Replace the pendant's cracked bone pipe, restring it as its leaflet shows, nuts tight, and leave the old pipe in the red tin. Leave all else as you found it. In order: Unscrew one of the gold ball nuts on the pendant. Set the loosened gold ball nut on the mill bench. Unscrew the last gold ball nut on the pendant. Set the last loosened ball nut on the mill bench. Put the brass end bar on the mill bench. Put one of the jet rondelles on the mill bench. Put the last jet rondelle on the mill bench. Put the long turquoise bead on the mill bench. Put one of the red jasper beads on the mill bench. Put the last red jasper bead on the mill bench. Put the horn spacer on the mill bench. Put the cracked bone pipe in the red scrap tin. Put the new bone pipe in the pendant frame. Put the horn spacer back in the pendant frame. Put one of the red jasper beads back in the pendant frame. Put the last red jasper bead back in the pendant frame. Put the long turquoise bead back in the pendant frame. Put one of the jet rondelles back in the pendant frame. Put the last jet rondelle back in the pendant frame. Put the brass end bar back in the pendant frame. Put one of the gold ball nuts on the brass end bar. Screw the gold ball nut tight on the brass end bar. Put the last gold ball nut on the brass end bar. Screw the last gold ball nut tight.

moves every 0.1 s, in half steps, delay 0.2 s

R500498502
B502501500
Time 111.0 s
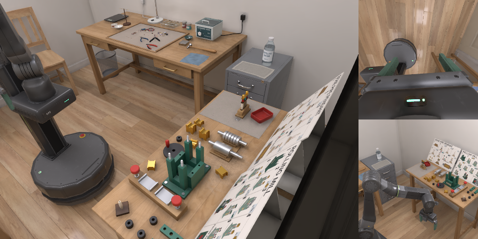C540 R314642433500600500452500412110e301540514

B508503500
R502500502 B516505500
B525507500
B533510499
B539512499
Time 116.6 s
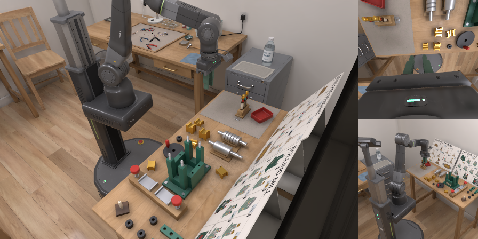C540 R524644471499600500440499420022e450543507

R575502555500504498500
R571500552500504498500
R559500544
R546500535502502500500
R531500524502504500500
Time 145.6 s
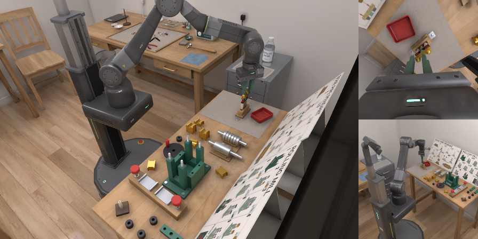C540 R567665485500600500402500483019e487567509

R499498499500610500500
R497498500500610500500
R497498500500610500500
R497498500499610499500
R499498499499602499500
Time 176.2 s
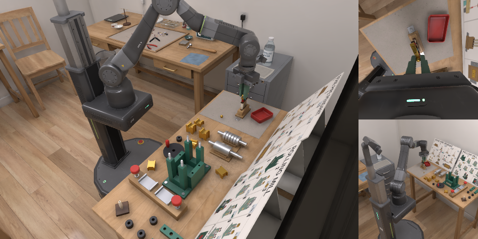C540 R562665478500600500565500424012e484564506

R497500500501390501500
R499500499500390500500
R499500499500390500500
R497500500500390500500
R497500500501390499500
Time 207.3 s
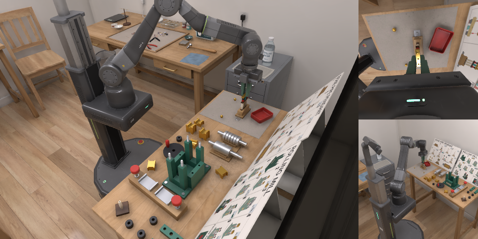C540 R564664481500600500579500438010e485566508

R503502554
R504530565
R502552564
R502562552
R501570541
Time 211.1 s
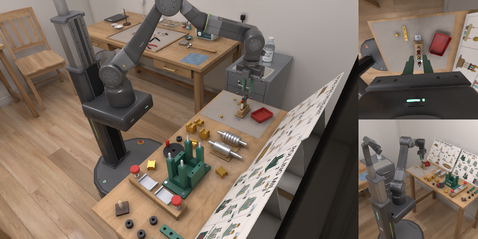C540 R567663485500600500579501438022e486566510

R499516501
R497508500
R497504500
hold
hold
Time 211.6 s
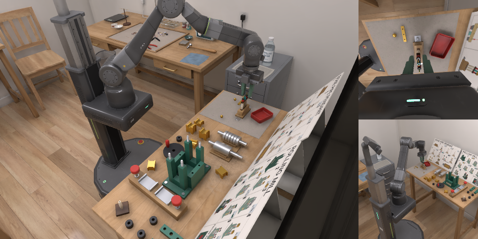C540 R567669485499600500579501438022e488568509

hold
R499498499500500500478
hold
hold
R497498500
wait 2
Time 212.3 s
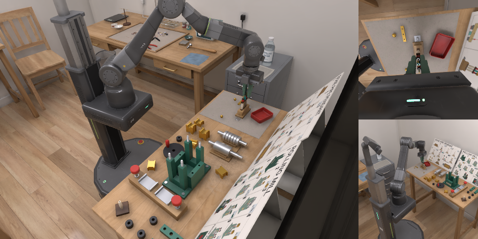C540 R567669485499600500579501438011e488568509

R497496500
R497492500
R497486500
R499482499
R499476499
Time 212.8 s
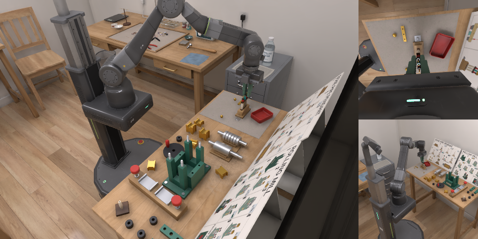C540 R567668485499600500579501438011e488568509

R497472500
R491476510
R478488531
R465512549
R458540559
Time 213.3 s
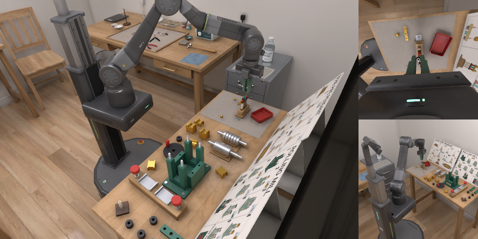C540 R566662486499600500579500438011e486566510

R457566561
R461578553
R471578539
R483568522
R491552510
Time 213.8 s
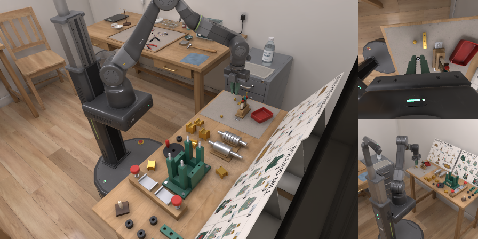C540 R556678502499600500579501438011e483563517

R495536503
R497524500
R497516500
R497510500
R499506499
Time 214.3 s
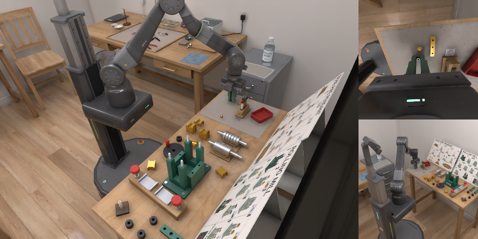C540 R554690504499600500579501438011e488568519

R499502499
hold
hold
R497498500499500499511
hold
hold
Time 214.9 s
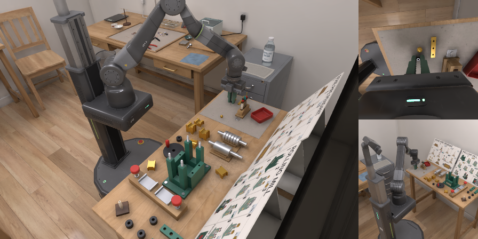C540 R554691504499600500579500438011e489569519

hold
R499496499
R499490499
R499480499
R497470500
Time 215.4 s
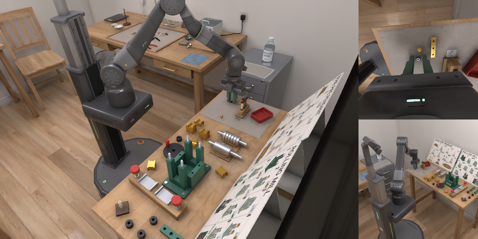C540 R555690504500600499579500438022e488568519

R500456494
R501440487
R505426470
R513420450
R519422431
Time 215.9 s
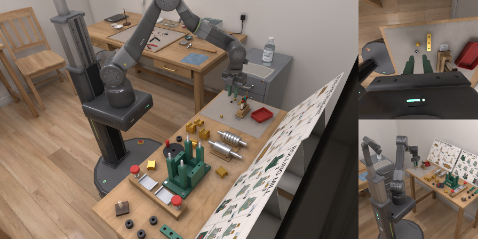C540 R555677501500600499579500438022e483563517

R521432422
R521452422
R517478430
R513502450
R504520477
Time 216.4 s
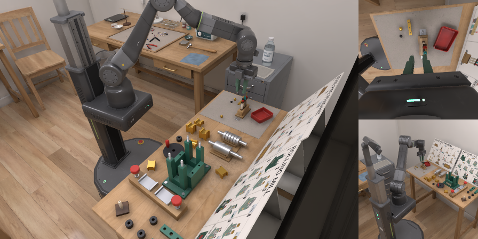C540 R561662483500600500579500438022e481562510

R498526496
R497524500
R497518500
R497510500
hold
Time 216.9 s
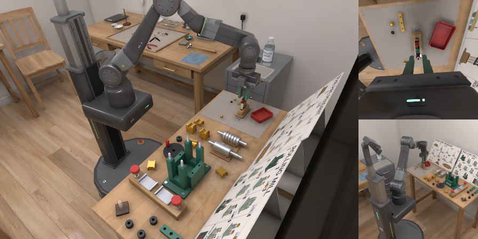C540 R562668478500600500579500438022e485565506

R499500501
hold
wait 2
R499498499501500499478
hold
hold
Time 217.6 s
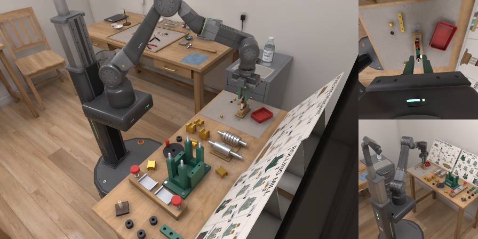C540 R562669478500600500579500438022e485566506

R497498500
hold
hold
R497496500
R497492500
R499486499
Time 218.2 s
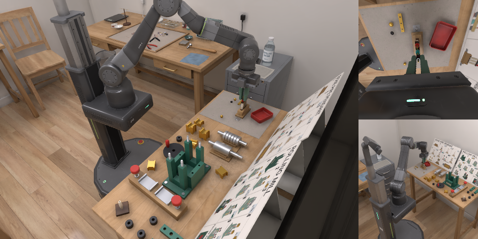C540 R562668478500600500579500438011e485566506

R499482499
R497476500
R497472500
R495476488
R491488468
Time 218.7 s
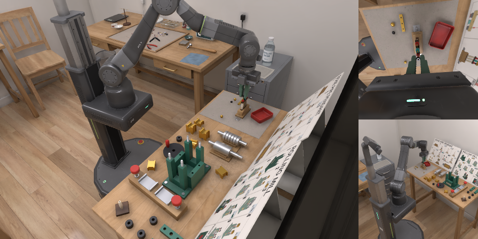C540 R562664478500600500579500438011e484564506

R487514448
R485544439
R484568440
R487578451
R490578467
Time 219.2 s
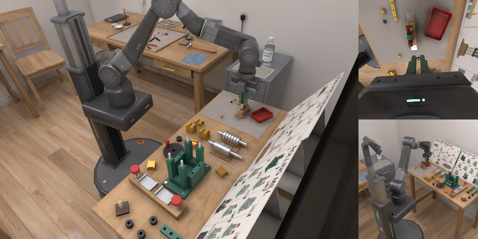C540 R559669466500600500579500438011e484566501

R493568481
R497550492
R499534499
R499522501500502500500
R499518501
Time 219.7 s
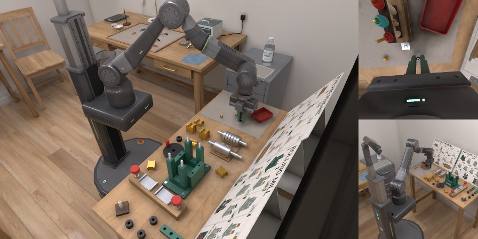C540 R558687460500600500579500438011e491574495

R497512500500500500500
R497506500
hold
R500500500
hold
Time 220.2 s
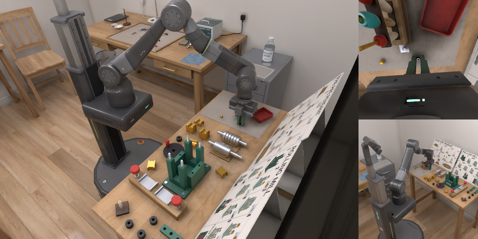C540 R558691460500600500578500438011e492576495

R497500500
hold
R497498500500500500511
hold
hold
hold
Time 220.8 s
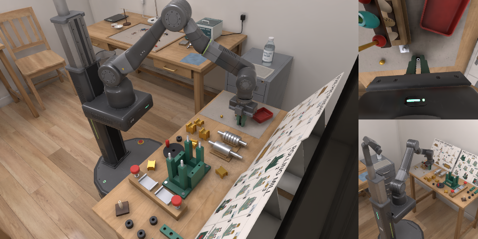C540 R558691460500600500578500438011e493576495

R500494500
R500490500
R497480500
R497470500
R497456503
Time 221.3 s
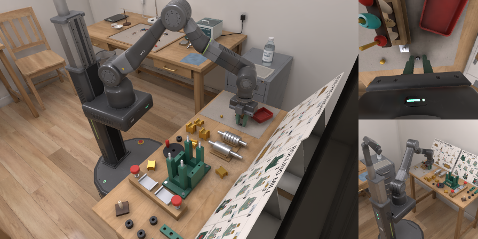C540 R558689460500600500578500438022e492575495

R500442506
R504428520
R509416535
R514416550
R518426564
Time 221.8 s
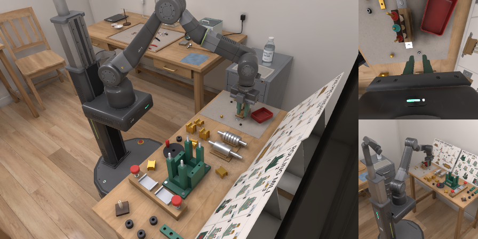C540 R559675463500600500578500438022e488570497

R520450571
R518482567
R513512549
R504530522
R499536504
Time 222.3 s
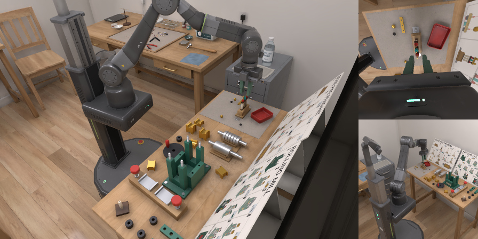C540 R564662480500600500578500438022e484565507

R497530497
R499522499
R497512500
R497506500
hold
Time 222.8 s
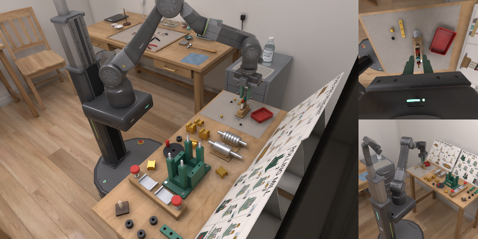C540 R565670481500600500578500438022e487567508

hold
hold
R499496499500500500478
hold
R497498500
hold
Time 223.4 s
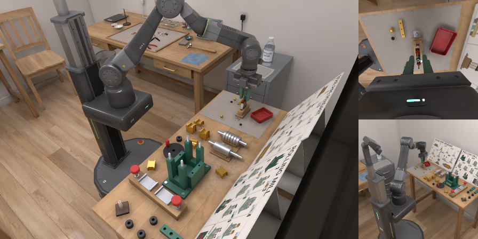C540 R565670481500600500578500438022e487568508

hold
hold
hold
hold
R499496499
R499490499
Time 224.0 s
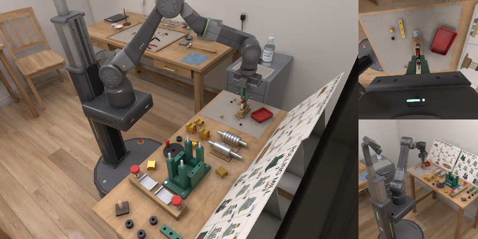C540 R564670481500600500578500438010e487568508

R497482500
R497476500
R497468500
R497462500
R488468489
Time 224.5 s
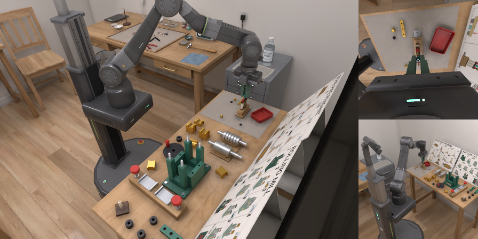C540 R564666481500600500578500438010e486566508

R474484469
R460512451
R454544443
R456566447
R463578457
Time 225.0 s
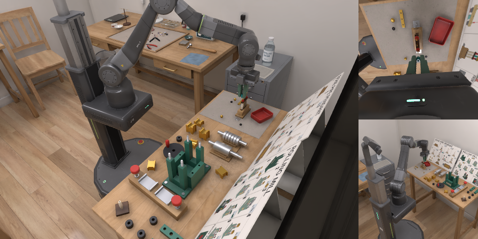C540 R558664474500600500578500438010e482563505

R473578470
R483568483
R493552493
R496536499
R497524500
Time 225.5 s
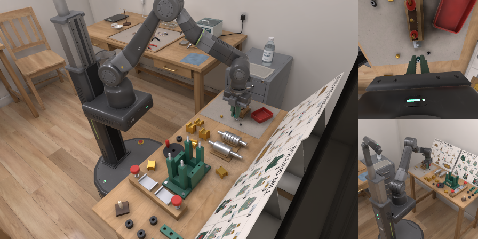C540 R551684465499600500578501438010e486568498

R497516500
R499510499
R500506500
R499504501
hold
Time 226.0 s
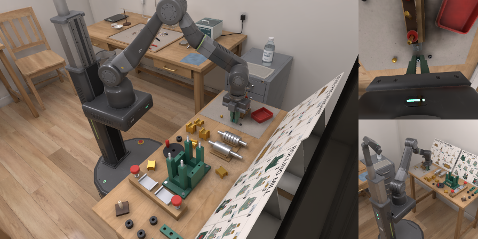C540 R551690465500600500578500438010e489571498

R497498500
hold
hold
hold
R497498500500500500512
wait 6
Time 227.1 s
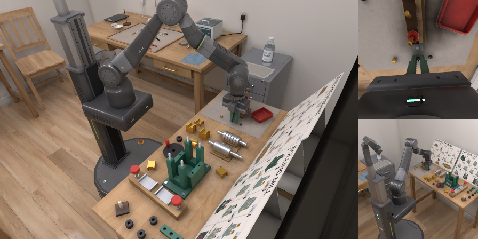C540 R551690465499600500578500438011e489571498

hold
R500496500
R500492500
R497482500
R497474500
R500460503
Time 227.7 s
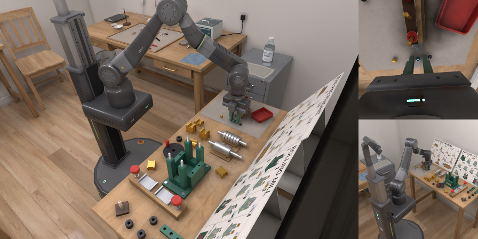C540 R551690465499600500578500438022e489571498

R505442507
R512426516
R523416531
R535418547
R548426561
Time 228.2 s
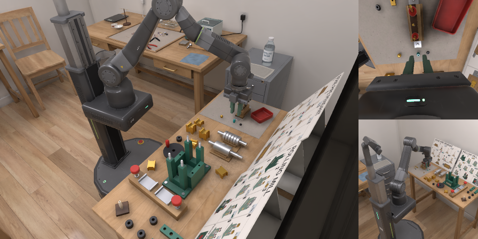C540 R553677466500600500578500438022e484566500

R549450565
R545482561
R534512543
R514534520
R502538504
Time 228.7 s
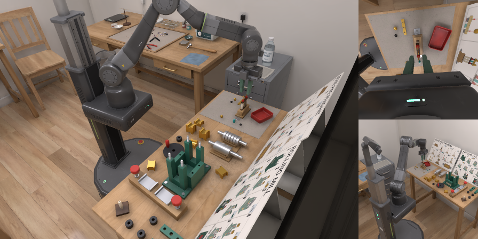C540 R565661482499600500578500438022e485565508

R496532499
R496522499
R497512500
R499506499
hold
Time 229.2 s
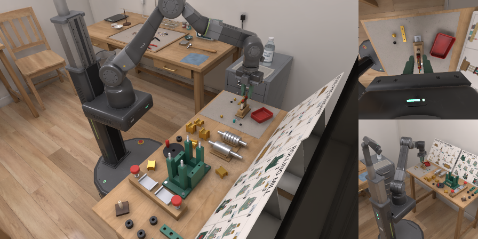C540 R567670485499600500578501438022e489569509

hold
hold
R497498500500500497478
hold
R497498500500500500500
hold
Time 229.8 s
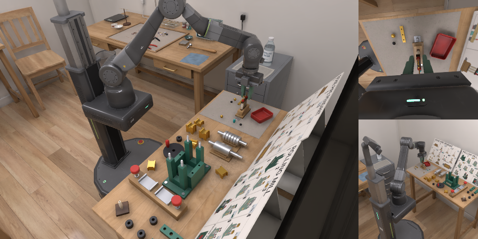C540 R567671485500600500578500438022e489569509

hold
hold
R499496499
R499490499
R497482500
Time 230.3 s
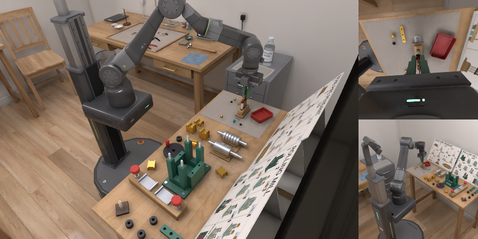C540 R567671485500600500578500438011e489569509

R497474500
R497466500
R499460499
R488460492
R471466482
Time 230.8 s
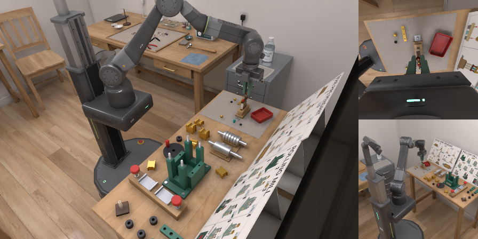C540 R567665485500600500578500438011e487567509

R450482469
R435510459
R432538456
R440556460
R451568467
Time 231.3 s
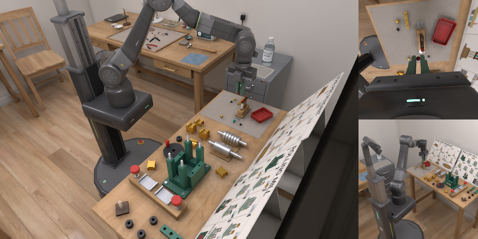C540 R556662477500600500578500438011e479561507

R460578475
R472576483
R484564491
R493548496
R497534500
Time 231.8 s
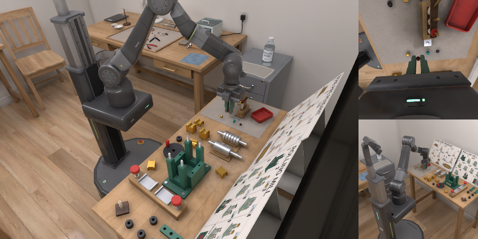C540 R545682470500600500578500438011e481563502

R499524501
R499516501
R497510500
R497506500
R499504499
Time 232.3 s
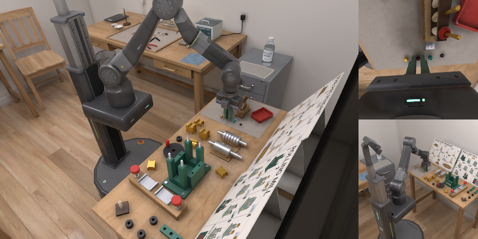C540 R545690470500600500578500438011e485567500

hold
hold
R499498501
hold
hold
R497498500500500500511
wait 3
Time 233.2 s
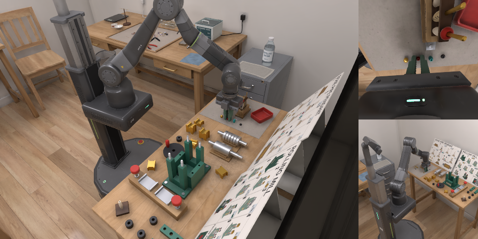C540 R545691470500600500578500438011e486567500

hold
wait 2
R499492499
R499486499
R499476501
R499468501
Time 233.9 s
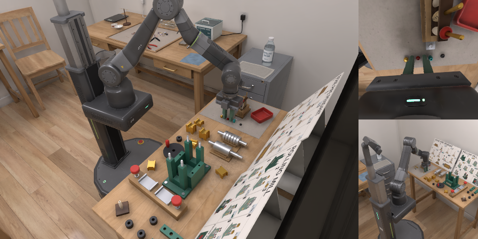C540 R545690470500600500578500438022e485567500

R501452501
R506438502
R516426509
R529420515
R542422522
